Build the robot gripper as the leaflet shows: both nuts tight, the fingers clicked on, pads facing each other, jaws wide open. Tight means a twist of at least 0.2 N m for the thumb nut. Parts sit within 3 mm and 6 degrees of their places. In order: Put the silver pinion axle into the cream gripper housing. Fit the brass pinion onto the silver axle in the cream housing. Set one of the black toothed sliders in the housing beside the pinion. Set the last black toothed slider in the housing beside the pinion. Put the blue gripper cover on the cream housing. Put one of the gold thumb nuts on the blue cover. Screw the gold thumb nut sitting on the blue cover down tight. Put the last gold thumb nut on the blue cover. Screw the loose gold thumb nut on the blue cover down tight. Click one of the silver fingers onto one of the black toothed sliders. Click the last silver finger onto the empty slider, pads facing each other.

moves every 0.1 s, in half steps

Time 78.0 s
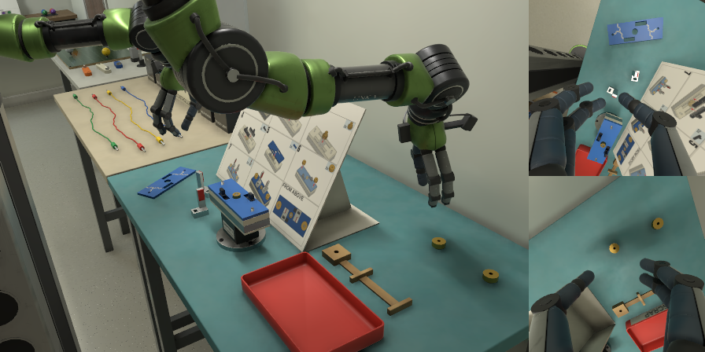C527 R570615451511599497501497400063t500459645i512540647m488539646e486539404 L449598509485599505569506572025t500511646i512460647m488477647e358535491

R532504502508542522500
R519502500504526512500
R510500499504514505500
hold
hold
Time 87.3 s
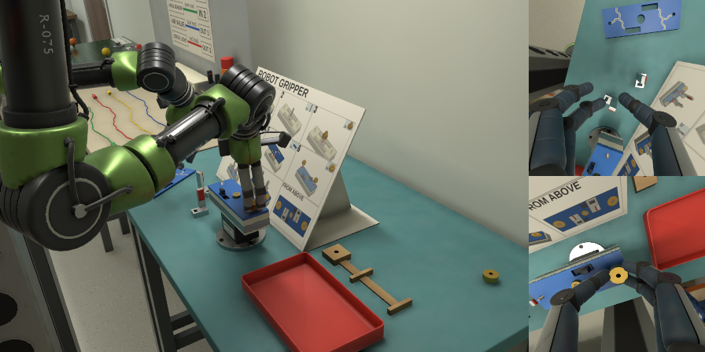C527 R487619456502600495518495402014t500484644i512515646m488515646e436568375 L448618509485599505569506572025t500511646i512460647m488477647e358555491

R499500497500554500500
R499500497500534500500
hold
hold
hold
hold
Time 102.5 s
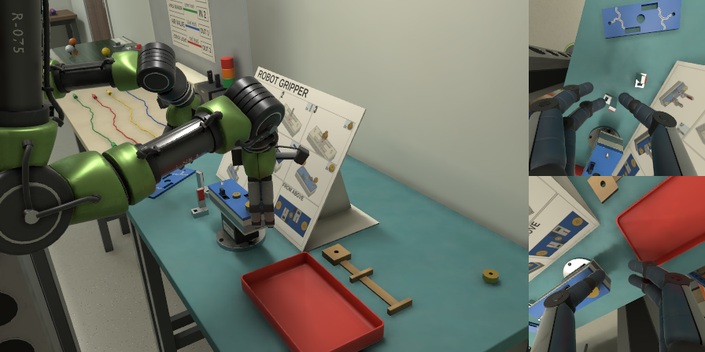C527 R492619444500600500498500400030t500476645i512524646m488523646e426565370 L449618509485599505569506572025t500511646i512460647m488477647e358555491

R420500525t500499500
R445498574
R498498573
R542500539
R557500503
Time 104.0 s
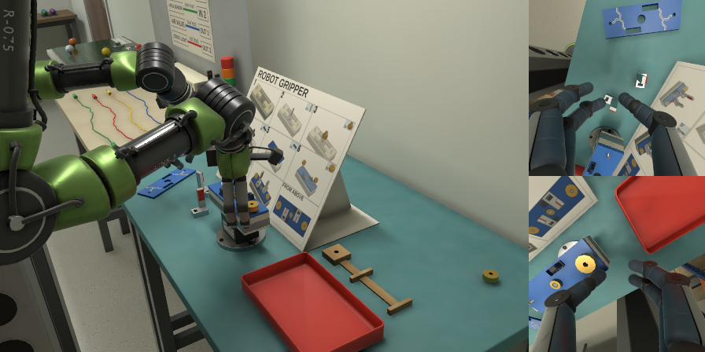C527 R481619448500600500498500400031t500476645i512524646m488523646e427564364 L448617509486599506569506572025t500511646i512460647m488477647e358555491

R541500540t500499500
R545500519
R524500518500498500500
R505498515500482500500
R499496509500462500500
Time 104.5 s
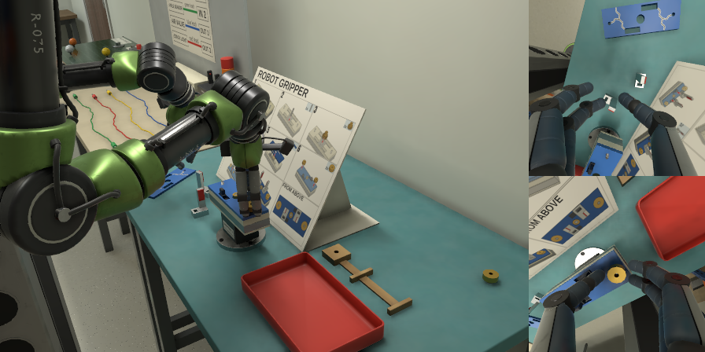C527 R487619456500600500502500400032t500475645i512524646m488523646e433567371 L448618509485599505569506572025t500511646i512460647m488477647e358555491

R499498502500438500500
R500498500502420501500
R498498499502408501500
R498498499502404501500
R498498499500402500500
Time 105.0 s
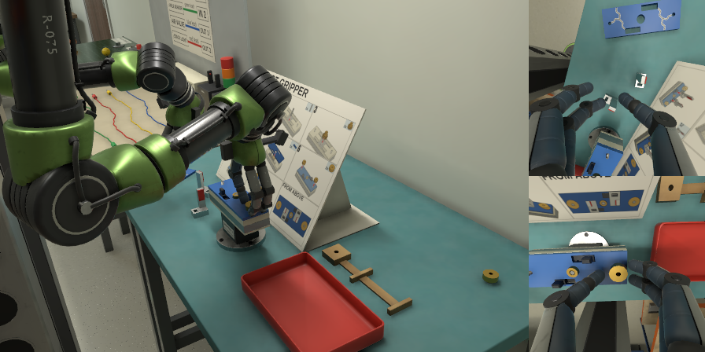C527 R486619456500600500559500419032t500475645i512524646m488523646e438568379 L448618509485599506569506572025t500511646i512460647m488477647e358555491

R498500499499406502500
R498500499499418502500
R498498499499436502500
R500498500499462502500
hold
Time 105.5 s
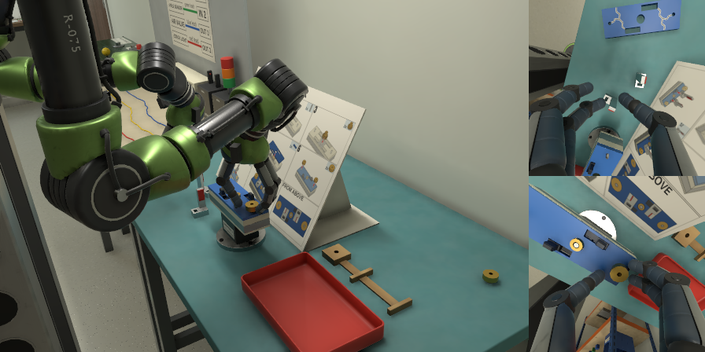C527 R486619456500600500594500465032t500475645i512524646m488523646e445569386 L448618509485599505569506572025t500511646i512460647m488477647e358555491

R501500498500496500500
R499500497
hold
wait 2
R498500499t500505500i500496500m500496500
hold
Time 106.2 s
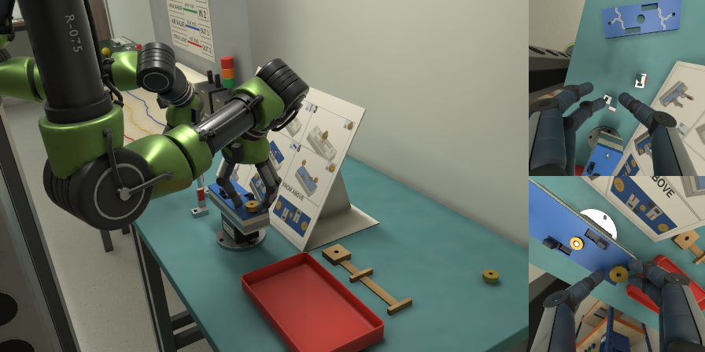C527 R486619456500600500594500467030t500476645i512523646m488523646e445569387 L448618509485599505569506572025t500511646i512460647m488477647e358555491

Ri500496500
R498500499t500504500i500496500m500496500
Rt500504500i500496500m500496500
Rt500504500i500496500m500499500
Rt500504500i500501500m500501500
R498500499500502500500t500504499i500497499m500496499
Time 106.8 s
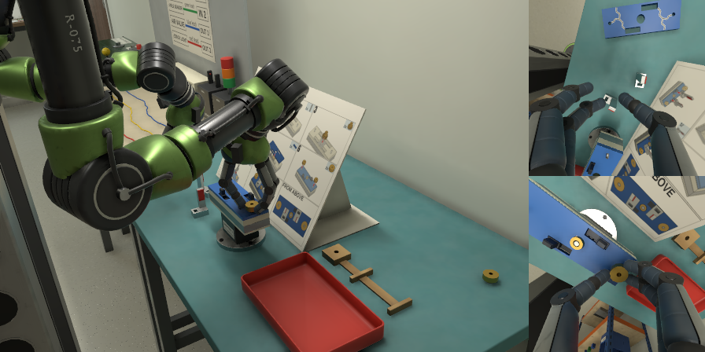C527 R486619456500600500594500467019t500483646i512518647m488519647e445569387 L448618509485599506569506572025t500511646i512460647m488477647e358555491

R498500499500516500500t500514494i500489496m500488496
R500500500500534500500t500519491i500483494m500482494
R500500500500554500500t500518491m500484494
R500498500500568500500i500484494
R500498500500576500500t500518492
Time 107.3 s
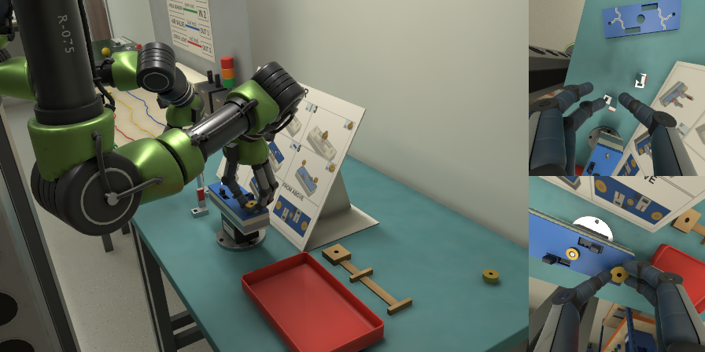C527 R486619456500600500581500441014t500485644i512517646m488516646e442569383 L448618509485599505569506572025t500511646i512460647m488477647e358555491

R500498500501578498500t500520490i500482493m500483493
R501498498501568498500t500523488i500480492m500481492
R499498497501554498500t500525486i500478490m500479491
R499498497500534500500
hold
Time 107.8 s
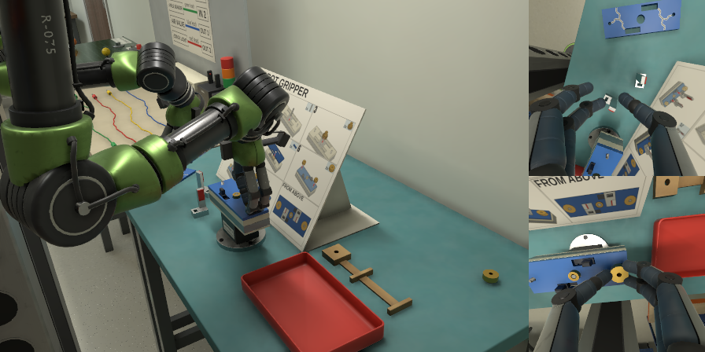C527 R487619456500600500544500410013t500485644i512516646m488515646e436568377 L448618509485599505569506572025t500511646i512460647m488477647e358555491

hold
hold
R499498497501512498500
R499498497501524498500
R499498497500540500500
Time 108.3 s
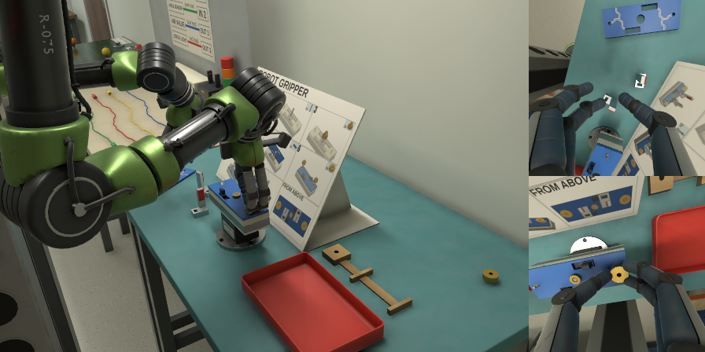C527 R487619456500600500536500407013t500485644i512516646m488515646e435568376 L448618509485599505569506572025t500511646i512460647m488477647e358555491

R499498497500548500500
R499498497500546500500
R499498497500538500500
R499498497500524500500
hold
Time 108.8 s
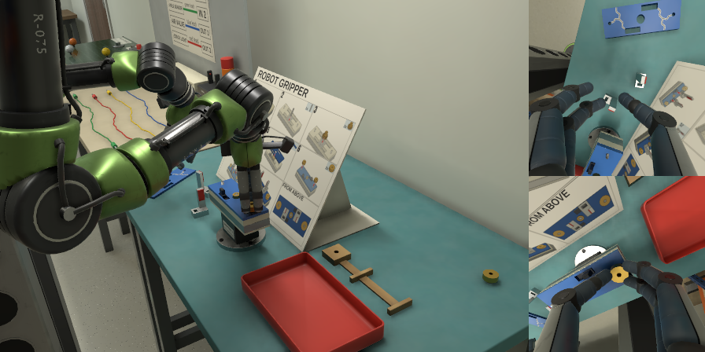C527 R487619456500600500505500400013t500485644i512516646m488515646e433567372 L448618509485599505569506572025t500511646i512460647m488477647e358555491

hold
hold
R498498499501512498500
R499498497500526500500
R499498497500540500500
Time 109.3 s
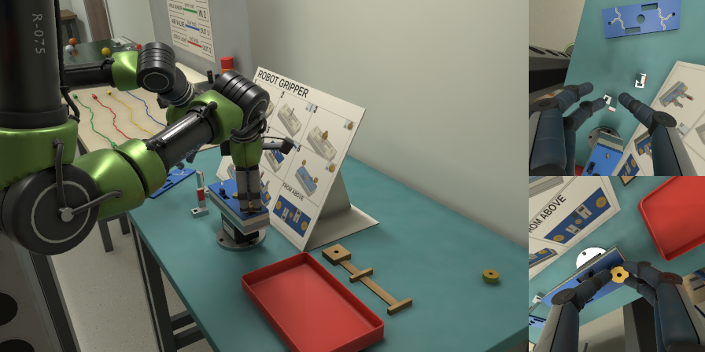C527 R487619456500600500497500400013t500485644i512516646m488515646e433567371 L448618509485599505569506572025t500511646i512460647m488477647e358555491

R499498497500548500500
R499498497501548498500
R498498496501540498500
R497498498500526500500
hold
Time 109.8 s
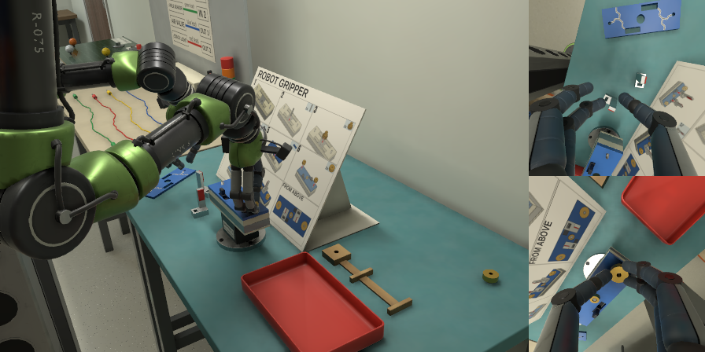C527 R487619456500600500466500406013t500485644i512515646m488515646e433566368 L448618509485599505569506572025t500511646i512460647m488477647e358555491

R497498498
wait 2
Rt500513494i500489496m500490496
Rt500499500i500499500m500499500
Rt500499500i500501500m500501500
R497498498500498500500t500498500i500503500m500503500
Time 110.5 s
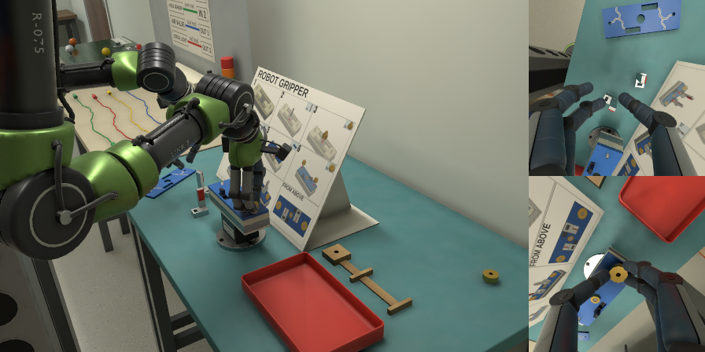C527 R487619456500600500465500406017t500482645i512517646m488517646e433566368 L448618509485599506569506572025t500511646i512460647m488477647e358555491

R498500499498484499500t500498500i500504500m500504500
R498500499498466499500t500495500i500505500m500505500
R498500499500444500500t500494500i500506500m500505500
R498498499500430500500i500504500
R500498500502422501500t500497501m500502501
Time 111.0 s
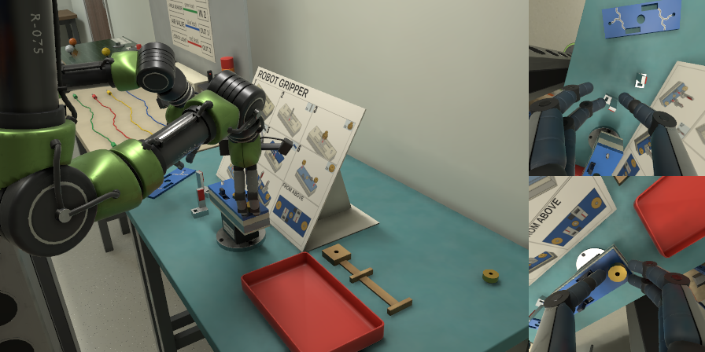C527 R487619456500600499501499400030t500476645i512524646m488523646e433566370 L448618509485599506569506572025t500511646i512460647m488477647e358555491

R500500500502418501500
R500500500502418501500
R498498499500418500500
R498498499500418500500
R498500499499418502500
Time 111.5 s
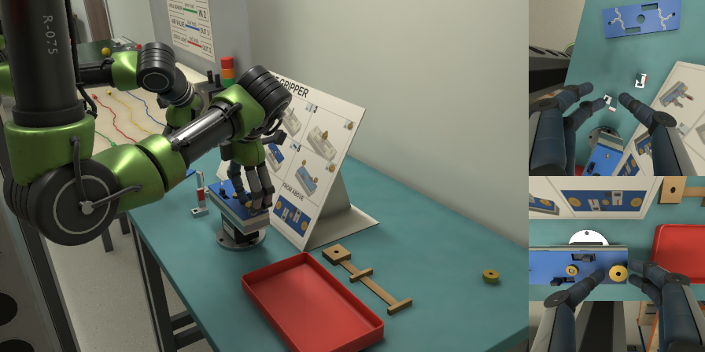C527 R486619456501600500561500421032t500475646i512524646m488523647e437568378 L448618509485599506569506572025t500511646i512460647m488477647e358555491

R500500500499418502500m500501500
R500498500499420502500
R498498499500432500500
R498500499499446502500
R498500499499468502500
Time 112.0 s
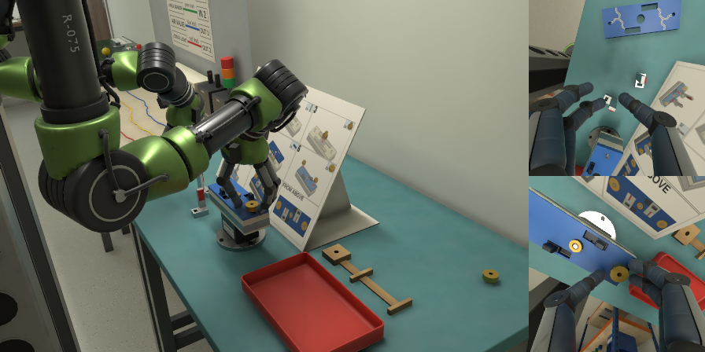C527 R486619456500600500593500464032t500475646i512524646m488524647e444569385 L448618509485599505569506572025t500511646i512460647m488477647e358555491

hold
R500498500500496500500
hold
R499500497
hold
Rt500504500i500497501m500495500
Rt500505500i500496501m500494500
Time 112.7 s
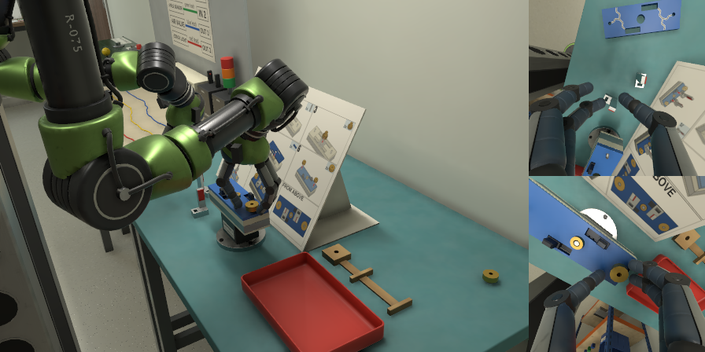C527 R486619456500600500595500467031t500476646i512524646m488524647e445569387 L448618509485599505569506572025t500511646i512460647m488477647e358555491

Rt500505500i500496500m500494500
Rt500505500i500494500m500494500
Rt500505500i500494500m500494500
Rt500505500m500499500
Rt500505500i500500499m500500499
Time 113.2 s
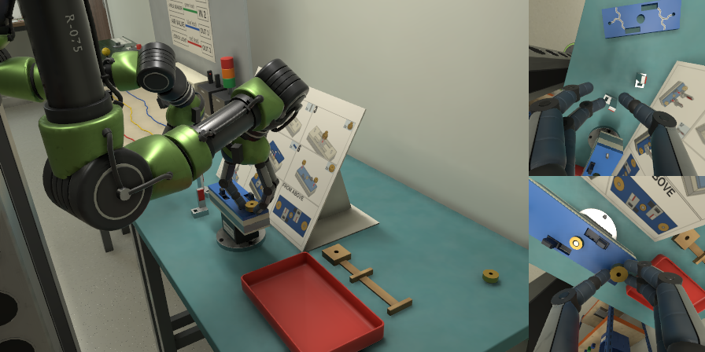C527 R486619456500600500594500467018t500483646i512518647m488518647e445569387 L448618509485599506569506572025t500511646i512460647m488477647e358555491

Rt500506498i500494498m500493498
R498500499500504500500t500516492i500485494m500484494
R500500500500516500500t500525486i500477490m500476490
R500498500500532500500t500526485i500476490m500475489
R500498500500552500500
R500498500501566498500i500477490
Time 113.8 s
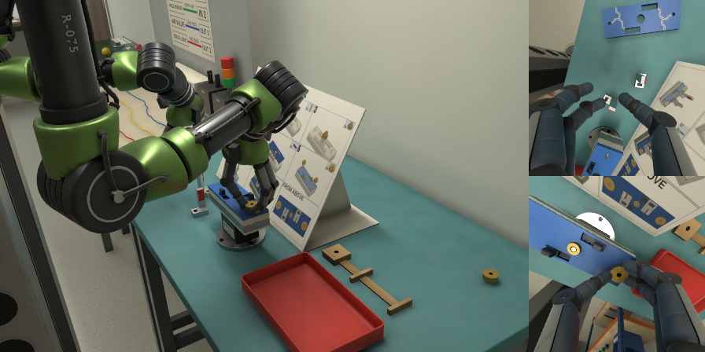C527 R486619456500600500587500451013t500485644i512516646m488515647e443569385 L448618509485599505569506572025t500511646i512460647m488477647e358555491

R500498500501564498500
R500498500500554500500
R498498499500534500500
hold
hold
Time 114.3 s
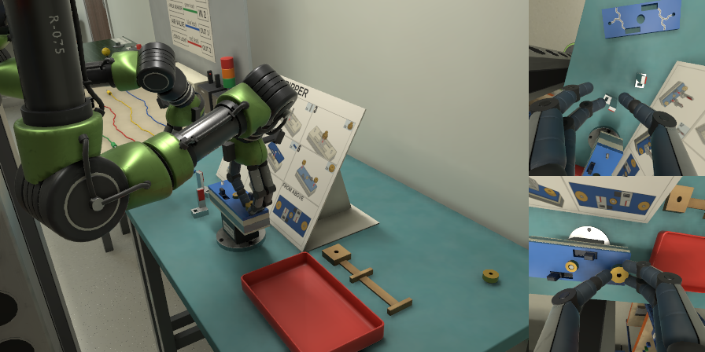C527 R486619456500600499565499424013t500485644i512516646m488516647e439569380 L448618509485599505569506572025t500511646i512460647m488477647e358555491

hold
R498498499502514501500
R498498499502528501500
R498498499500542500500
R498498499500550500500
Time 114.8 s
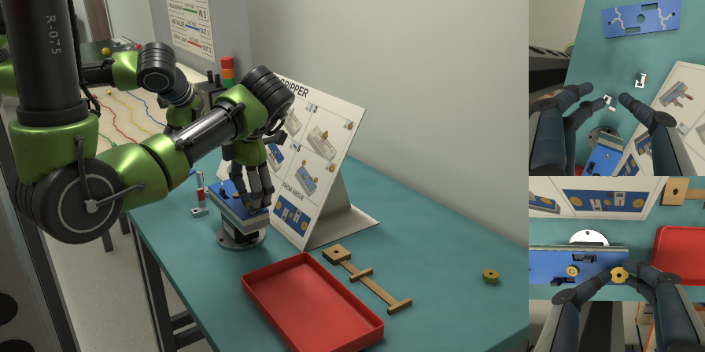C527 R487619456500600500555500416014t500485644i512516646m488516647e438568379 L448618509485599505569506572025t500511646i512460647m488477647e358555491

R498498499500550500500
R497498498500544500500
R497498498500528500500
Ri500480491m500474488
hold
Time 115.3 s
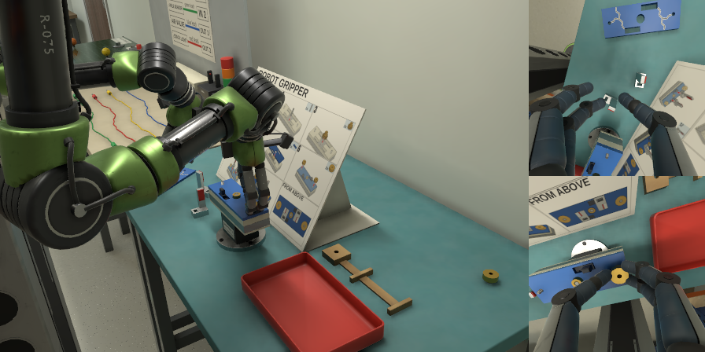C527 R487619457500600500531500405014t500485644i512514646m488517647e435568376 L449618509485599505569506572025t500511646i512460647m488477647e358555491

Ri500481492m500472487
R493498496
hold
hold
R493498496500514500500
R493498496500528500500
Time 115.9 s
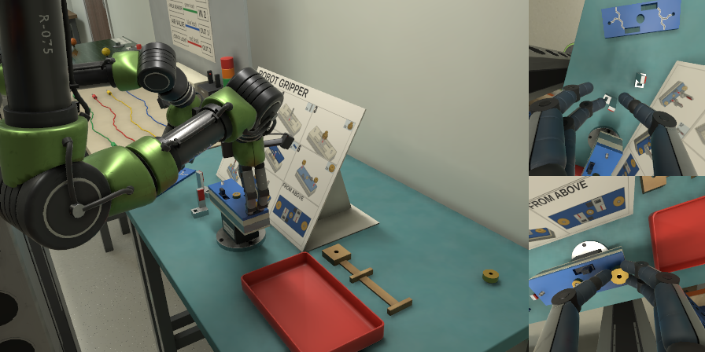C527 R487619457500600500526500403013t500485644i512513646m488518647e435568375 L449618509485599505569506572025t500511646i512460647m488477647e358555491

R493498496500542500500
R492498497500548500500
R491498496500548500500i500485493m500471486
R489498498502540501500
R489498498502526501500i500488494m500469485
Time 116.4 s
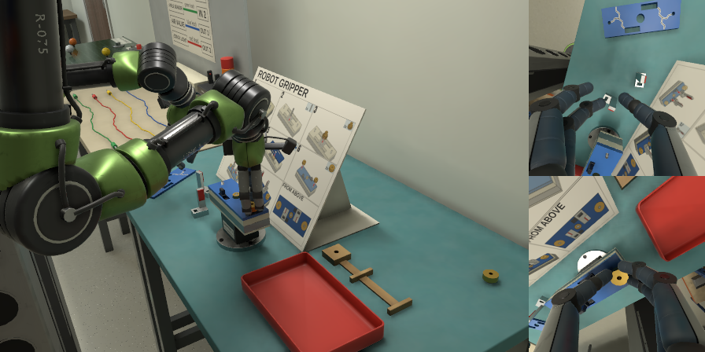C527 R488619456500600500494500400012t500486644i512510645m488519648e433567371 L449618509485599506569506572025t500511646i512460647m488477647e358555491

Rt500526486i500484491m500472488
R487498499
hold
hold
Rt500520490i500489494m500478491
Rt500507497i500496498m500492498
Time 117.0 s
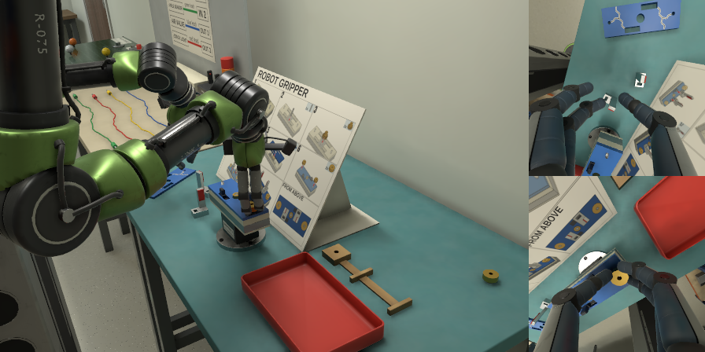C527 R488619456500600500492500400012t500486644i512510645m488520648e433567371 L449618509485599506569506572025t500511646i512460647m488477647e358555491

Rt500499500i500501500m500501500
Rt500498500i500501500m500502500
R491488496t500497500i500501499m500503500
R498478492500502500500t500497500i500501499m500505500
R513474475500506500500t500491500i500510499m500506499
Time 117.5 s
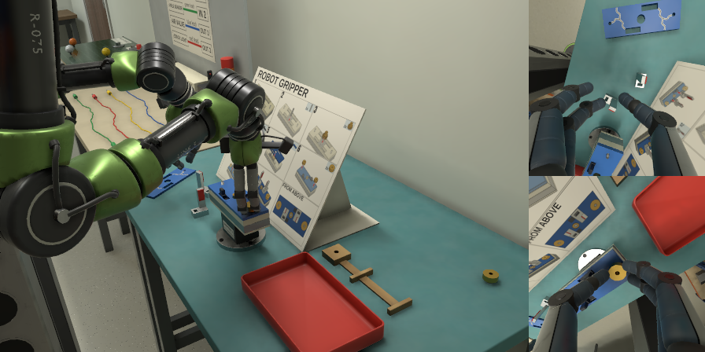C527 R487617456500600500490500400021t500481645i512516646m488523648e432566370 L448618509485599506569506572025t500511646i512460647m488477647e358555491

R532478454498508499500t500491500i500512500m500504499
R554492428498512499500t500494501i500509501m500502499
R569506411500516500500
R585518412500518500500
R598524425500518500500
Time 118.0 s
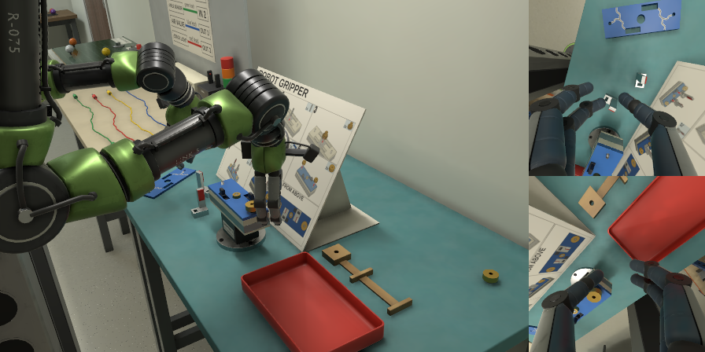C527 R499616440500600501480501402036t500473645i512526646m488527647e425566374 L448618509485599506569506572025t500511646i512460647m488477647e358555491

R611526443498518499500m500499500
R622526455498520499500
R628526463498520499500
R629526469498518499500
R630524472498518499500
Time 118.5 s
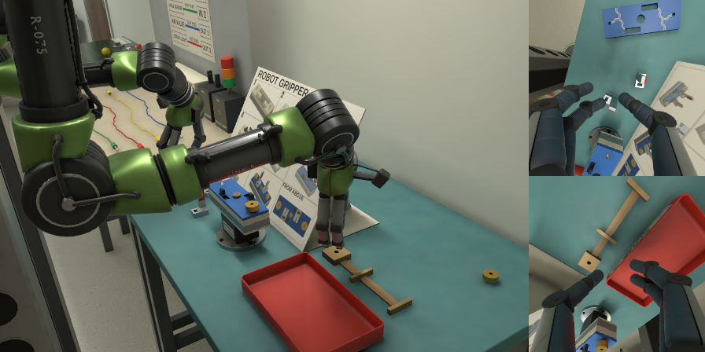C527 R526622430499600501466500406036t500473646i512526646m488526647e439569386 L448618509485599505569506572025t500511646i512460647m488477647e358555491

R631522475498518499500
R629522476498518499500
R628522478498518499500
R623522482499518497500
R618522486499518497500
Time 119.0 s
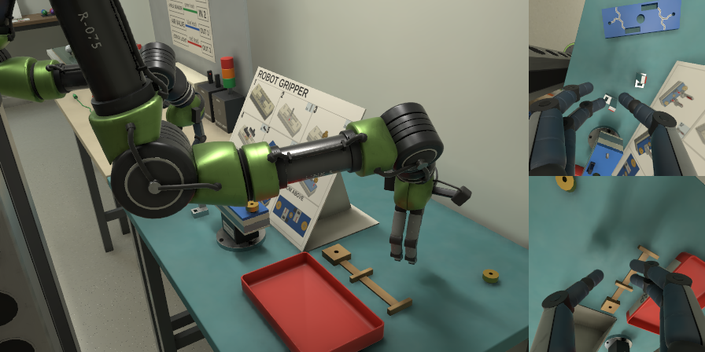C527 R556628424499600500453500412036t500473646i512526646m488526647e464568392 L449618509485599506569506572025t500511646i512460647m488477647e358555491

R610524492499518497500
R604522498499516497500
R598522503499514497500
R592522505499514497500
R578518505501512498500
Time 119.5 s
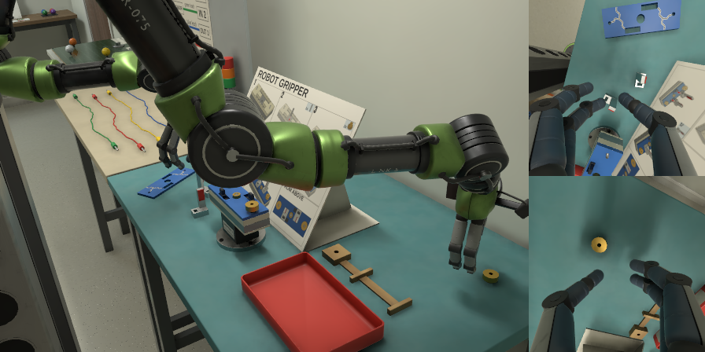C527 R580634424499600500442500418036t500473646i512526646m488526647e487560395 L449618509485599506569506572025t500511646i512460647m488477647e358555491

R558512502501508498500
R535506501
R516502501498502499500
R504500500
hold
